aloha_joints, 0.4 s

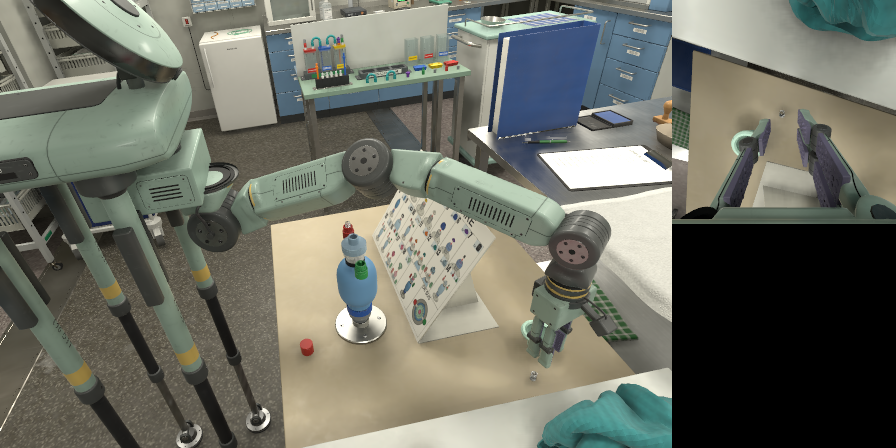R joints 14 112 127 47 49 81 23, 804 -367 119, 1 0 -100, -96 -29 -1, 34. Torso joints 602. Base. Camera 401 -802 767, 8 82 -57, 98 -16 -10
[0.240, 1.962, 2.222, 0.828, 0.850, 1.408, 0.395, 0.28, 0.602, 0.000, 0.000, 0.000]

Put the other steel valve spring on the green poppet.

[0.243, 1.972, 2.415, 0.916, 0.700, 1.260, 0.395, 0.28, 0.603, 0.000, 0.000, 0.000]
